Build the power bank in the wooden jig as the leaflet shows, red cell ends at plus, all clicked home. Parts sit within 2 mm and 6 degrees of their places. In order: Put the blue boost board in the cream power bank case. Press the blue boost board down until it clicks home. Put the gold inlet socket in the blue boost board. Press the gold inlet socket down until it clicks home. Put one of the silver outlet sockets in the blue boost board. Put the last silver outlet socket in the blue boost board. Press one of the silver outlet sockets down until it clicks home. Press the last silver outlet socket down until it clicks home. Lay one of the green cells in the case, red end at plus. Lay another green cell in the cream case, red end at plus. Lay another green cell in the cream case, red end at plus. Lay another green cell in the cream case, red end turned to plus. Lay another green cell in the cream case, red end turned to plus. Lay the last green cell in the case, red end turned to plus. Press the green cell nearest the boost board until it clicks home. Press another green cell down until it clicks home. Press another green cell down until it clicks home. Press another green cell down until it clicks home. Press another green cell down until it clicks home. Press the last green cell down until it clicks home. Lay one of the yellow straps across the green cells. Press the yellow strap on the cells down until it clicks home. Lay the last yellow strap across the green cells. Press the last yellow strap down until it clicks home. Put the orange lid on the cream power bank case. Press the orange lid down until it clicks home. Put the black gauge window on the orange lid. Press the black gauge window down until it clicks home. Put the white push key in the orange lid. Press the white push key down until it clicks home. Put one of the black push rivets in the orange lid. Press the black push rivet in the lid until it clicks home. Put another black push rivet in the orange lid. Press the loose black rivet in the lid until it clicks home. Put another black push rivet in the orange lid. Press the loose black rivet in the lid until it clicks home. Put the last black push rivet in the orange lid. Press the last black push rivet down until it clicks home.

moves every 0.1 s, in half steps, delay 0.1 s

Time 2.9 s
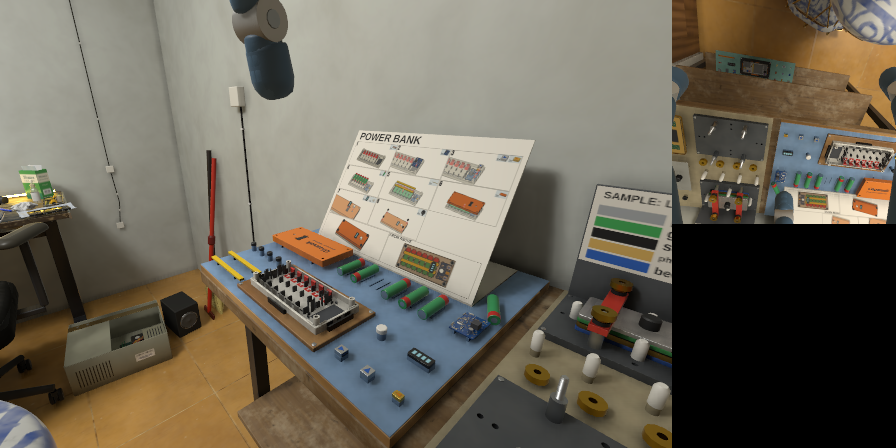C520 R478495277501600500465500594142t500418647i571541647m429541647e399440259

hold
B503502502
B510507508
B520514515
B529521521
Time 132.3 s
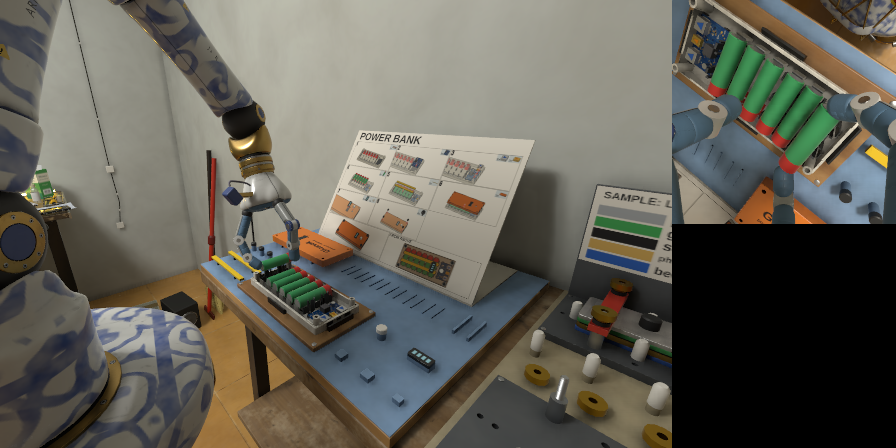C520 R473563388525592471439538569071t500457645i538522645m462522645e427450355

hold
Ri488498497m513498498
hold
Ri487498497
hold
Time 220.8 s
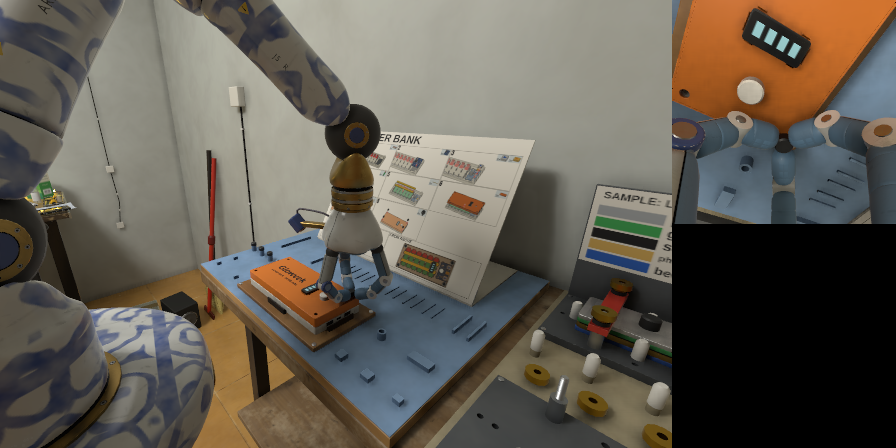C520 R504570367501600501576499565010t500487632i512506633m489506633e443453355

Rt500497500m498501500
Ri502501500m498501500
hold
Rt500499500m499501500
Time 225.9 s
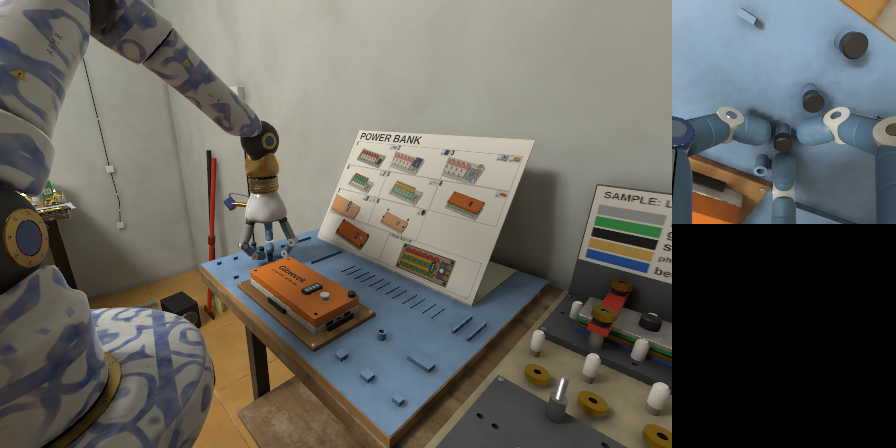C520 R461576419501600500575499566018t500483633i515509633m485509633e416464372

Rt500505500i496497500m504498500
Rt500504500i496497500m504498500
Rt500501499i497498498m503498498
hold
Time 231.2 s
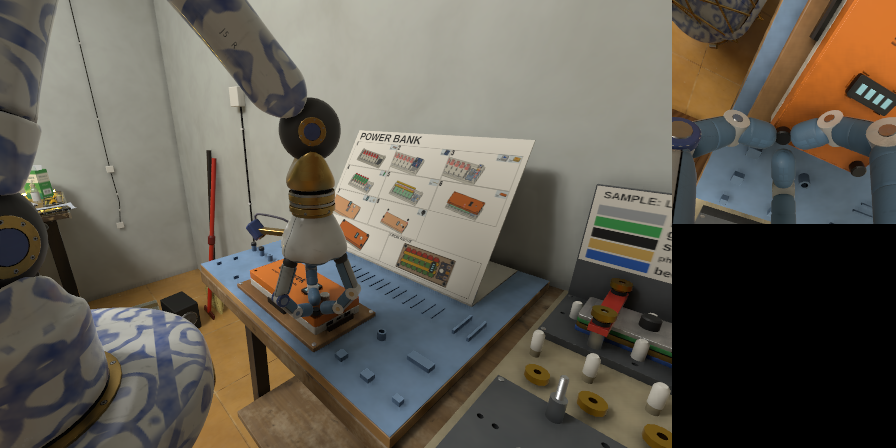C520 R491567355501600499576500565013t500486632i512507632m487507632e435445343

Rt500505500i496497500m504498500
Rt500505500i496497500m505498500
Rt500505500i496498500m505498500
R500502500t500505500i495498500m505497500
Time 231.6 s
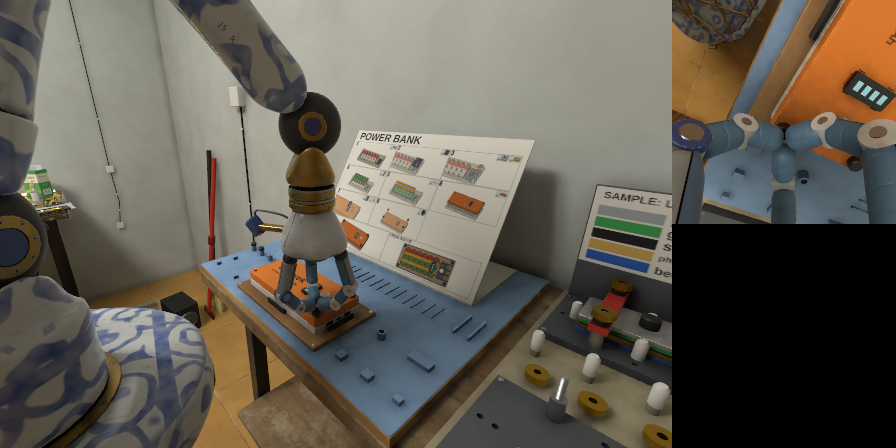C520 R491566355500600500576500565003t500491633i509505633m491505633e435445343

R500508500t500502499i498499499m502499499
R500514500t500504498i496497497m504497497
R500518500t500504497i495497496
R500522500t500513491i484490487m516490487
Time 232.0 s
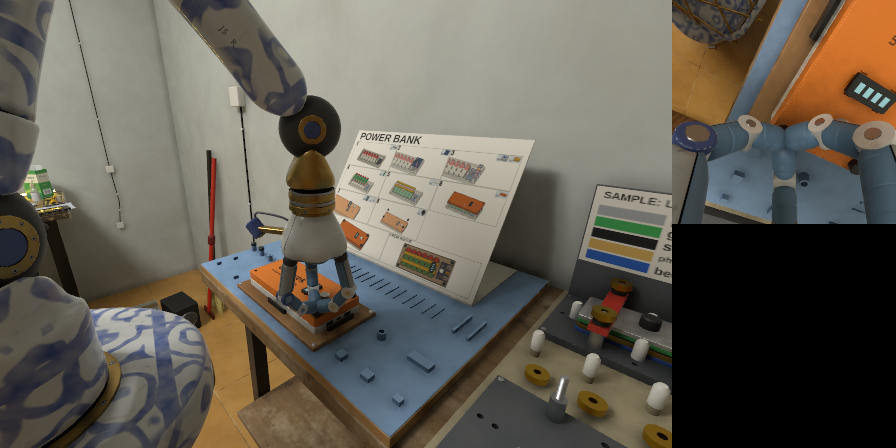C520 R491568355501600500576500565000t500493633i507505633m493505633e436446344

Rt500521483i474485473m525485473
R500518500t500526477i470482463m530482463
Rt500523479i471483466m528483466
hold
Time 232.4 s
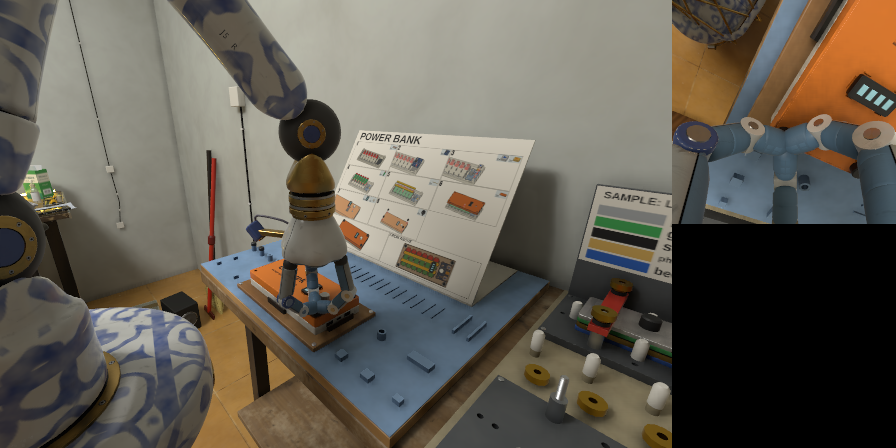C520 R491568355501600500576500565000t500496631i506504631m495504631e436446344

R500514500500500500500
R500502500t500516486i477486477m522486477
R498488505t500505496i490494492m509493492
R484484530t500492501i504502500m495501500
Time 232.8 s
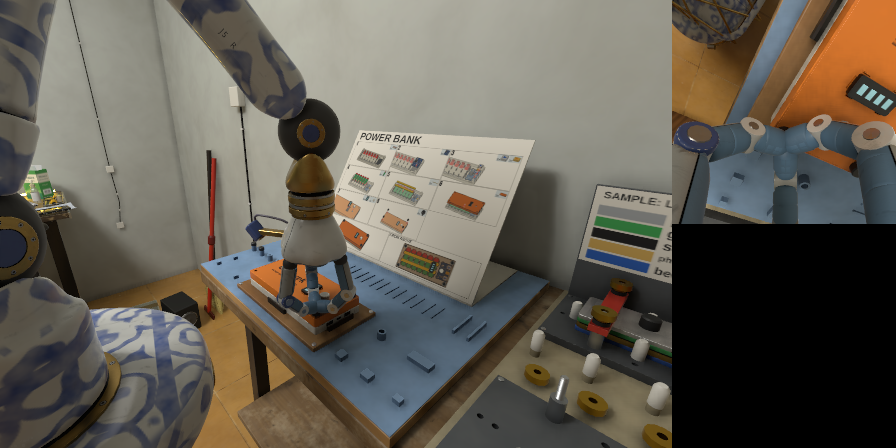C520 R490568356501600500576500565000t500495631i506504632m495504631e435446343

R469486559t500495501i502501501m497501501
R457496586t500492501i506504501m493503501
R449502604t500496501i503502501m497502501e463512538
R441504612502498501500t500494501i505503501m495503501e461518544
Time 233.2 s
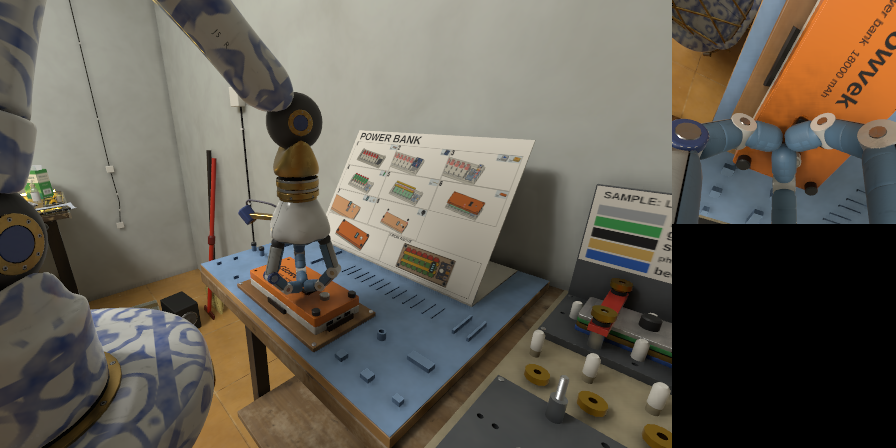C520 R482566373501600499576500565008t500487632i510506632m490506632e429447348

R441504614t500498500m498501500e463522545
R442504614t500496500i504502500m496502500
R442506614t500498500i502501500m498501500
R442506614t500496500i504502500m496502500
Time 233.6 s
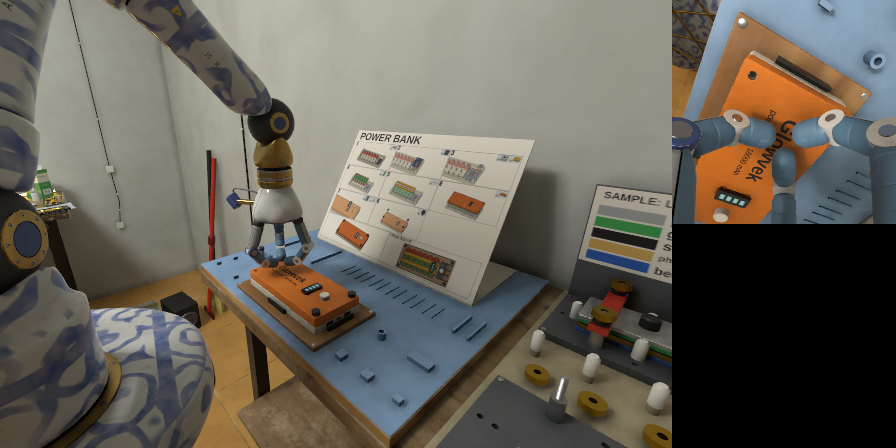C520 R471567394501600500575500566015t500484632i514508633m487508632e422451355

R443506613
R447506605e466538546
R452506593
R465508568
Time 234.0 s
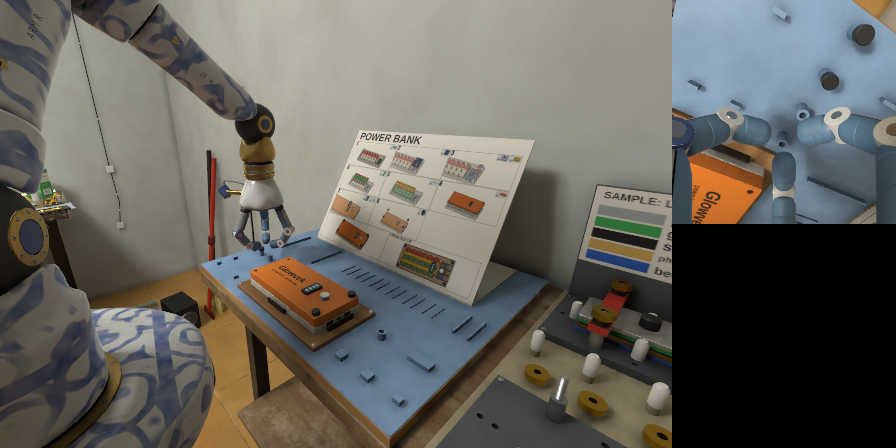C520 R458568420501600500575500566022t500481632i517510633m484509632e414461368

R479510543
R493508521
hold
R500500500
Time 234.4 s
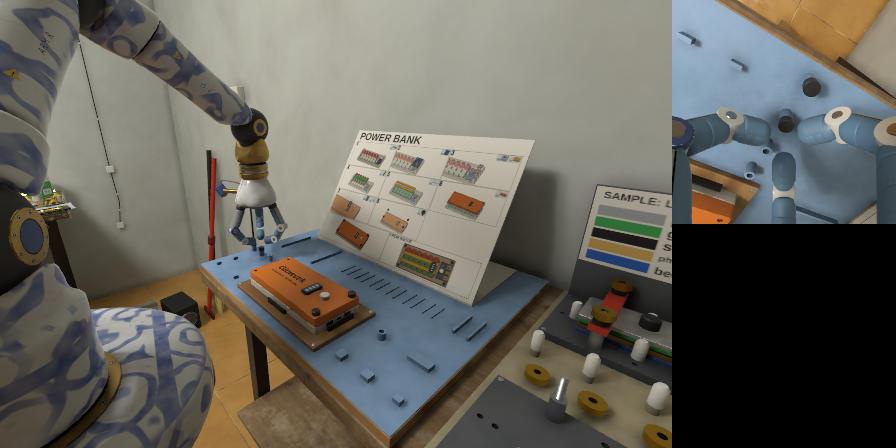C520 R455570426501600500575499566022t500481632i517510633m483509632e413464371

hold
R500502500
R502512501
R501522503
R501526503
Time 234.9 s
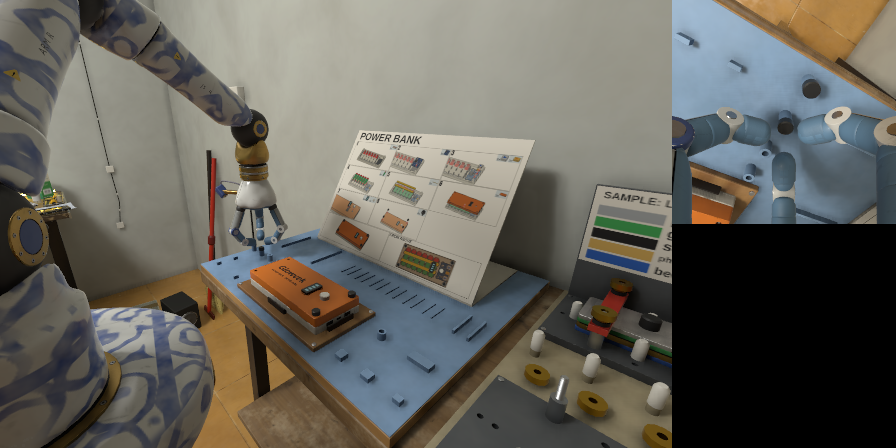C520 R455572426500600500575499566022t500481632i517510633m483509632e413465372

R502522501
R501512498
hold
hold
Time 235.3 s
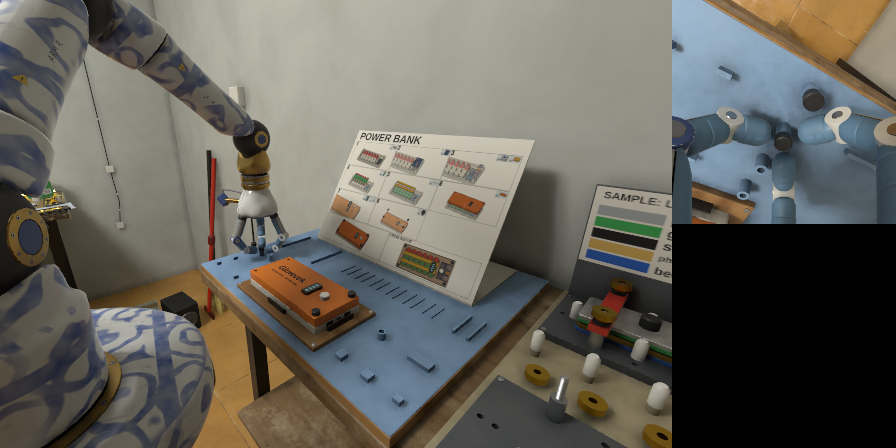C520 R455576426500600500575499566022t500481632i517510633m483509632e414466373

R500500500t500503500i497498499m502499500
Rt500506500i495497499m504498500
Ri495497500
Rt500504500i496498500m504498500
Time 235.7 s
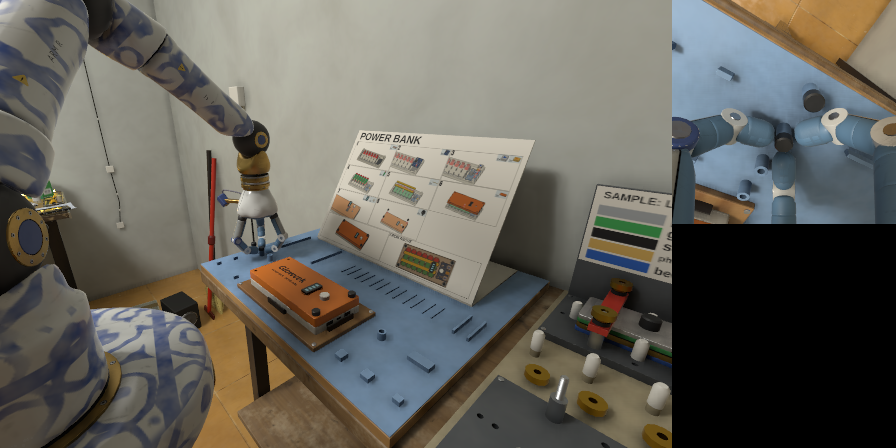C520 R455576426500600501575499566016t500485632i514508632m486508633e414466373

Rt500503500i496498500m504498500
Rt500501499i498499498m502499498
Ri498499498m502499498
hold
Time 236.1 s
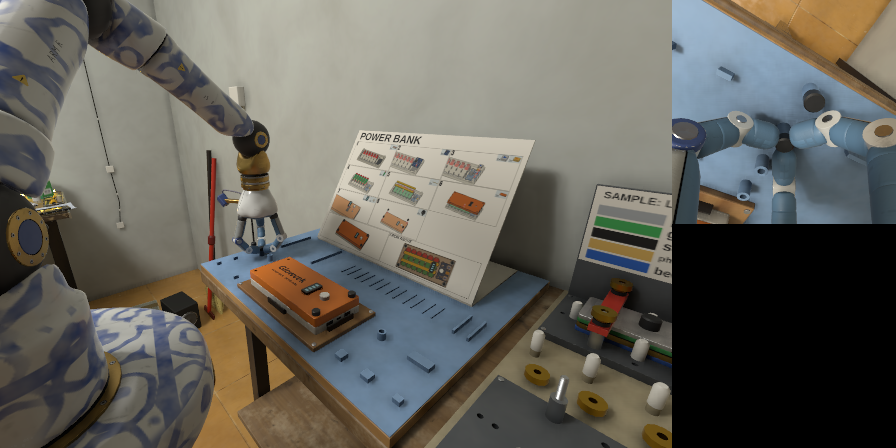C520 R455576426500600501575499566010t500487632i511507632m488507632e414466373

hold
R500482500
R501466494
R504462467
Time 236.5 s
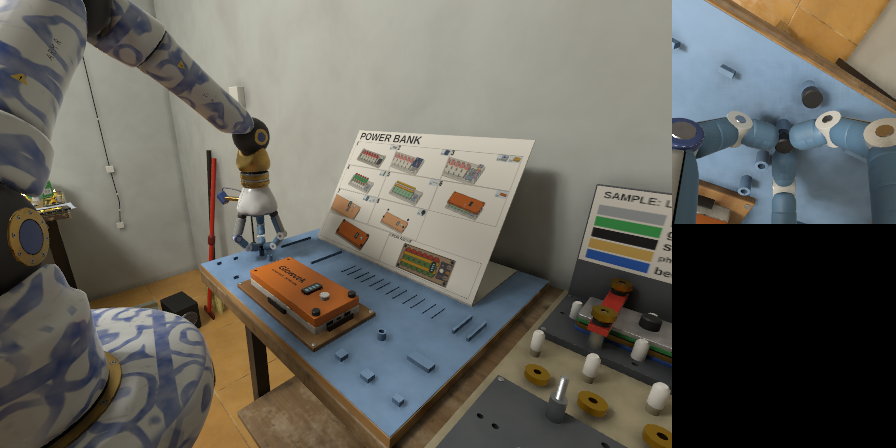C520 R455572426501600501575499566010t500487632i511507632m488507632e414464372

R509466436
R516472406e503450440
R517478387t500501499i498499499e507448431
R517480387t500502499i498498499m502498499e513450427
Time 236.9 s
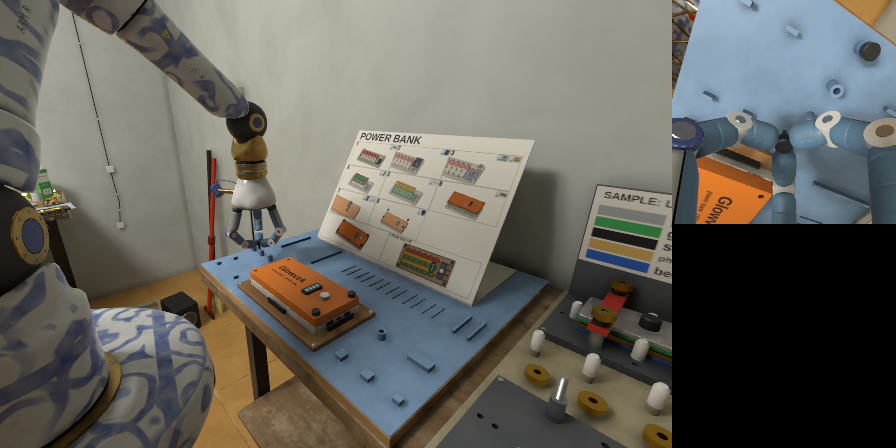C520 R457567411500600501575499566010t500487632i511507632m488507632e414456363

R517484398e515458432
R512496424
R506506452m502499499
R503506477
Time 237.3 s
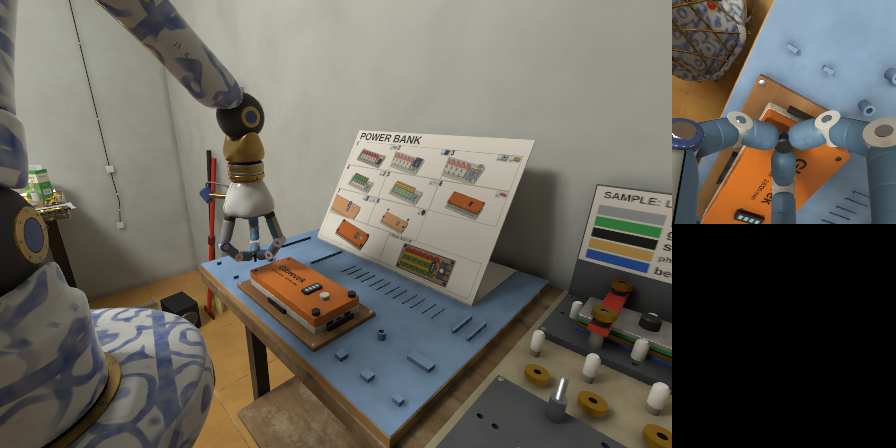C520 R460565391500600501575499566010t500487632i511506632m489506632e418447348

hold
hold
hold
R500504500
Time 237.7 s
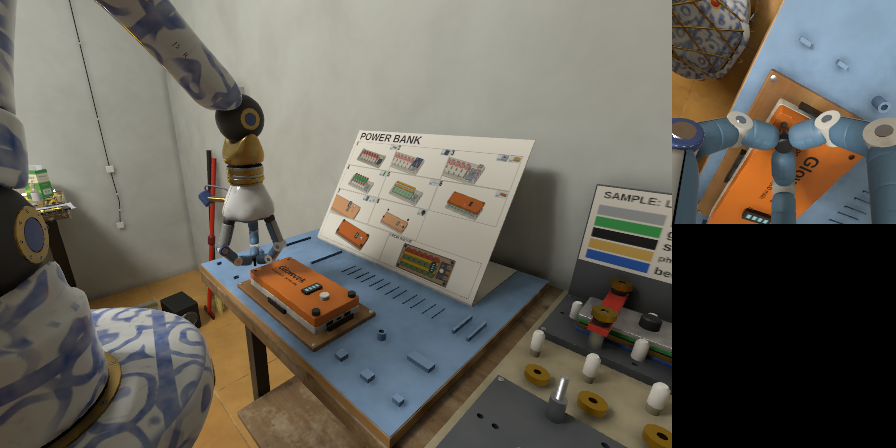C520 R460565390500600501575499566010t500487632i511506632m489506632e418447348

R500508500
R502510501
R502510501
R500510500
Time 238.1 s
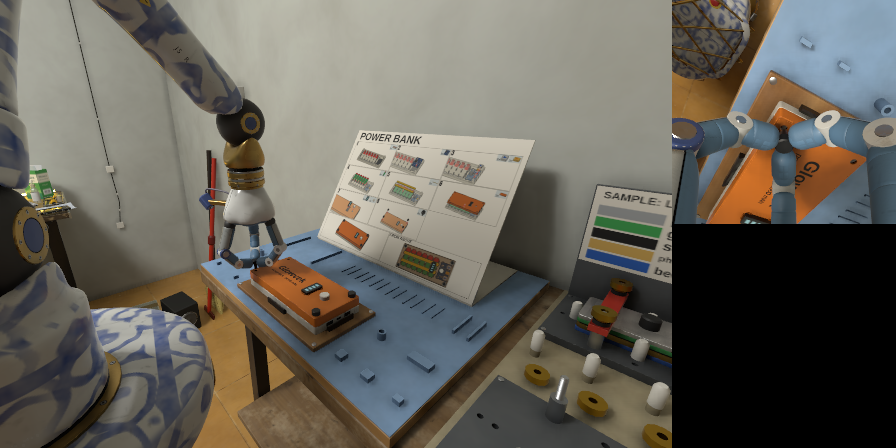C520 R461567390500600501575499566010t500487632i511506632m489506632e418448350

R500512500
R500512500
R500508500
R501504498
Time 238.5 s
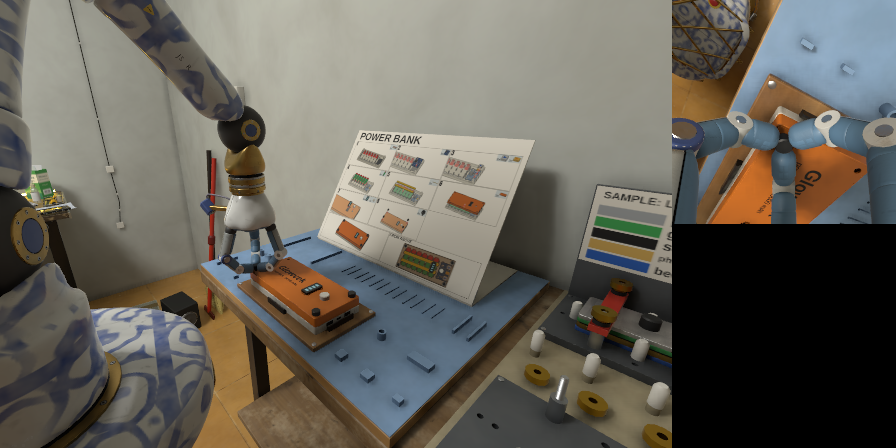C520 R461570390500600500575499566010t500487632i511506632m489506632e418449351

hold
R500500500
hold
Ri499499499m501499499
Rt500501500i499500500m501500500
Rt500499500i501500500m499500500
Rt500498500i502501500m498501500
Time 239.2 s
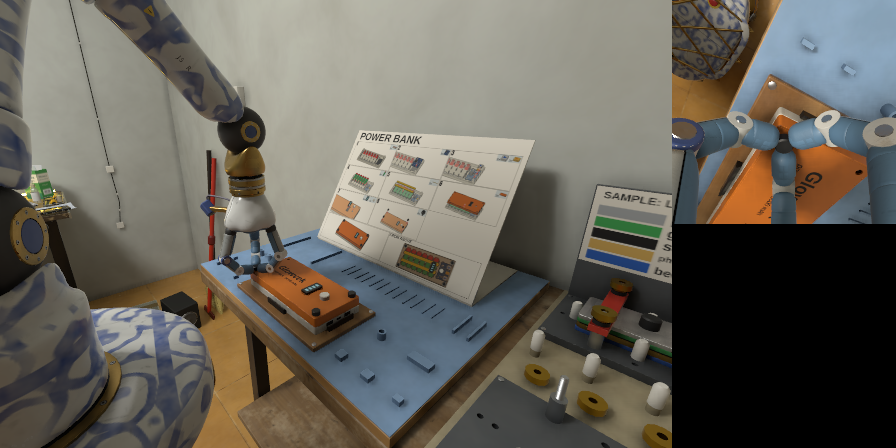C520 R461570390500600501575499566010t500487632i511506632m489506632e418449351

Rt500498500
hold
hold
hold
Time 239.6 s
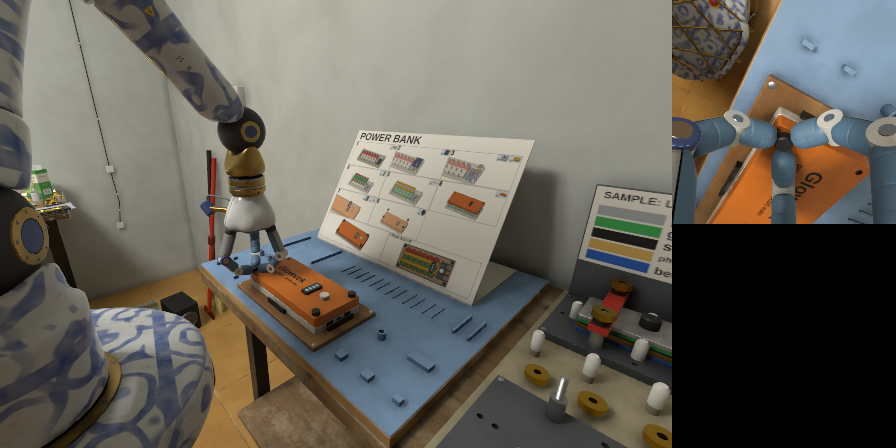C520 R461570390500600501575499566013t500485632i513507632m487507632e418449352

R500486500
R500476500t500502501i498500501m501500501
R500482500t500505501i496499501m503498501
Ri496498501
